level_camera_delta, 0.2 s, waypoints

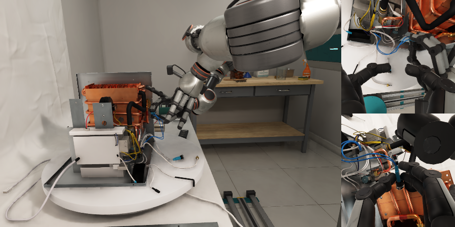R -66 211 809, -88 10 -46, -22 -95 23, 5, tips 0 -11 145, 23 9 146, 0 11 147, -23 100 131. L 0 183 751, -56 79 25, 1 -30 95, 23, tips 0 21 129, 23 -103 129, 0 -20 131, -23 -102 129. Base. Camera 475, -1 26 97, 100 3 0

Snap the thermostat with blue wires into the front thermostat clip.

R500500500500500500497t500501500i500500500m500498499r500500500 L498470492502493489501t500500500i500500500m500501500r500499500 B500500500
